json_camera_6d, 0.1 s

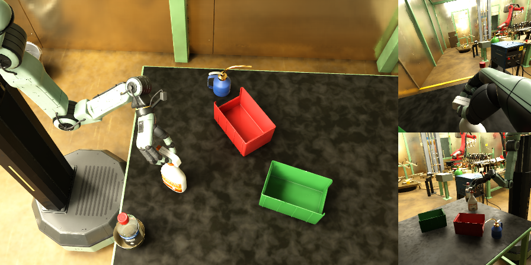R -104 79 1435, 65 62 44, -46 78 -42, 18, tips 19 38 148, 28 77 150, 5 75 150, -16 71 146. Camera 1552, -1 -49 -87
{"arm": {"position": [-0.104, 0.079, 1.435], "rotation": [0.608, -0.070, -0.791, -0.461, 0.779, -0.424], "gripper": 0.018, "thumb": [0.019, 0.038, 0.148], "index": [0.028, 0.077, 0.150], "middle": [0.005, 0.075, 0.150], "ring": [-0.016, 0.071, 0.146]}}

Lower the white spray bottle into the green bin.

{"arm": {"position": [-0.102, 0.069, 1.418], "rotation": [0.611, -0.075, -0.788, -0.454, 0.783, -0.426], "gripper": 0.004, "thumb": [0.023, 0.066, 0.138], "index": [0.027, 0.059, 0.144], "middle": [0.006, 0.064, 0.145], "ring": [-0.016, 0.070, 0.146]}}
